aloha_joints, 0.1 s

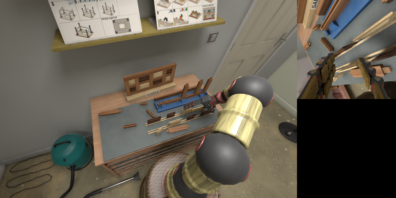R joints 58 9 61 70 40 72 -47, 417 -304 158, 33 63 -70, -44 -56 -70, 50. Torso joints 260. Camera 45 158 945, 57 -22 -79, -36 -93 0
[1.020, 0.166, 1.065, 1.219, 0.701, 1.250, -0.829, 0.38, 0.260]

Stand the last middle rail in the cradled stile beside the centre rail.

[0.964, 0.085, 1.088, 1.247, 0.554, 1.200, -1.048, 0.38, 0.260]
